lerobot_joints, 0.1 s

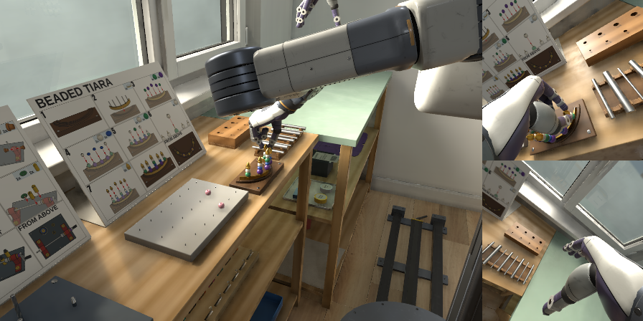R joints 118 77 -92 134 -99 84 -123, 431 -281 356, 0 0 -100, 100 0 0, 96, tips 15 -12 123, 21 106 124, 4 106 125, -13 107 122, -28 104 102. L joints 73 22 -102 114 30 -85 111, 473 0 73, 1 -11 -99, -99 -14 0, 1, tips 15 -35 125, 16 -58 126, 7 -44 69, -10 -41 61, -21 -40 56. Torso joints 706. Base. Camera 116 850 475, 41 -80 -44, -89 -45 -1
{"right_j1.pos": 117.5, "right_j2.pos": 77.5, "right_j3.pos": -91.7, "right_j4.pos": 134.2, "right_j5.pos": -99.2, "right_j6.pos": 83.6, "right_j7.pos": -122.8, "right_grip.pos": 100, "right_thumb_x.pos": 14.9, "right_thumb_y.pos": -12.0, "right_thumb_z.pos": 123.1, "right_index_x.pos": 21.1, "right_index_y.pos": 105.7, "right_index_z.pos": 124.2, "right_middle_x.pos": 3.9, "right_middle_y.pos": 106.3, "right_middle_z.pos": 125.3, "right_ring_x.pos": -12.5, "right_ring_y.pos": 106.7, "right_ring_z.pos": 121.6, "right_little_x.pos": -28.1, "right_little_y.pos": 104.4, "right_little_z.pos": 102.2, "left_j1.pos": 73.3, "left_j2.pos": 22.2, "left_j3.pos": -102.4, "left_j4.pos": 114.3, "left_j5.pos": 30.5, "left_j6.pos": -85.3, "left_j7.pos": 110.7, "left_grip.pos": 1, "left_thumb_x.pos": 15.0, "left_thumb_y.pos": -34.7, "left_thumb_z.pos": 124.7, "left_index_x.pos": 16.1, "left_index_y.pos": -57.8, "left_index_z.pos": 125.6, "left_middle_x.pos": 6.5, "left_middle_y.pos": -43.9, "left_middle_z.pos": 69.0, "left_ring_x.pos": -9.7, "left_ring_y.pos": -41.0, "left_ring_z.pos": 61.4, "left_little_x.pos": -21.2, "left_little_y.pos": -40.2, "left_little_z.pos": 55.5, "t1.pos": 705.7, "forward.pos": 0.0, "left.pos": 0.0, "turn_left.pos": 0.0}

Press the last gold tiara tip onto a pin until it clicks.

{"right_j1.pos": 117.5, "right_j2.pos": 77.5, "right_j3.pos": -91.7, "right_j4.pos": 134.2, "right_j5.pos": -99.2, "right_j6.pos": 83.5, "right_j7.pos": -122.8, "right_grip.pos": 100, "right_thumb_x.pos": 14.9, "right_thumb_y.pos": -12.0, "right_thumb_z.pos": 123.1, "right_index_x.pos": 21.1, "right_index_y.pos": 105.6, "right_index_z.pos": 124.3, "right_middle_x.pos": 3.9, "right_middle_y.pos": 106.3, "right_middle_z.pos": 125.3, "right_ring_x.pos": -12.6, "right_ring_y.pos": 106.7, "right_ring_z.pos": 121.6, "right_little_x.pos": -28.1, "right_little_y.pos": 104.3, "right_little_z.pos": 102.2, "left_j1.pos": 72.8, "left_j2.pos": 22.1, "left_j3.pos": -102.7, "left_j4.pos": 113.8, "left_j5.pos": 29.9, "left_j6.pos": -85.0, "left_j7.pos": 110.8, "left_grip.pos": 0, "left_thumb_x.pos": 15.0, "left_thumb_y.pos": -39.1, "left_thumb_z.pos": 123.4, "left_index_x.pos": 16.8, "left_index_y.pos": -53.3, "left_index_z.pos": 124.3, "left_middle_x.pos": 6.5, "left_middle_y.pos": -43.7, "left_middle_z.pos": 68.9, "left_ring_x.pos": -9.8, "left_ring_y.pos": -41.2, "left_ring_z.pos": 61.8, "left_little_x.pos": -21.1, "left_little_y.pos": -40.1, "left_little_z.pos": 55.1, "t1.pos": 705.7, "forward.pos": 0.0, "left.pos": 0.0, "turn_left.pos": 0.0}
